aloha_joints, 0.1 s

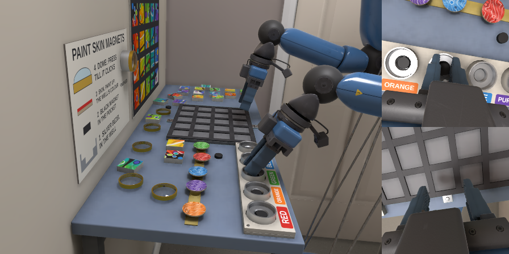R joints 3 -18 125 -1 -93 3, 375 -232 72, 25 -2 -97, -10 -99 0, 58. L joints -22 -19 115 -9 -66 18, 413 115 33, 52 -5 -85, -10 -99 0, 19. Torso joints 745. Base. Camera 568 732 362, -3 -93 -36, -100 1 4
[-0.388, -0.338, 2.008, -0.164, -1.146, 0.315, 0.20, 0.047, -0.306, 2.187, -0.013, -1.630, 0.052, 0.62, 0.745, 0.000, 0.000, 0.000]

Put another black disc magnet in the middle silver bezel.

[-0.387, -0.337, 2.008, -0.163, -1.147, 0.315, 0.36, 0.047, -0.305, 2.187, -0.013, -1.630, 0.052, 0.62, 0.745, 0.000, 0.000, 0.000]
